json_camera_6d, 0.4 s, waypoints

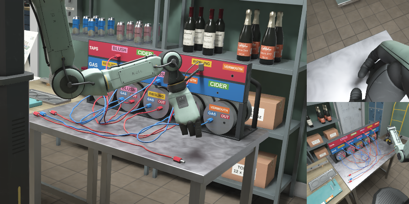R 149 94 1558, 26 64 73, 15 72 -68, 13, tips 22 34 129, 23 79 131, 8 52 89, -13 48 80. Base. Camera 558, 7 -96 -25
{"arm": {"position": [0.149, 0.094, 1.558], "rotation": [0.954, -0.286, -0.089, 0.151, 0.715, -0.682], "gripper": 0.013, "thumb": [0.022, 0.034, 0.129], "index": [0.023, 0.079, 0.131], "middle": [0.008, 0.052, 0.089], "ring": [-0.013, 0.048, 0.080]}, "base": [0.000, 0.000, 0.000]}

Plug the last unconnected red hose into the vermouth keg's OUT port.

{"arm": {"position": [0.104, 0.116, 1.495], "rotation": [0.885, -0.240, -0.399, -0.235, 0.509, -0.828], "gripper": 0.013, "thumb": [0.022, 0.034, 0.129], "index": [0.023, 0.079, 0.131], "middle": [0.008, 0.052, 0.089], "ring": [-0.014, 0.048, 0.080]}, "base": [0.000, 0.000, 0.000]}
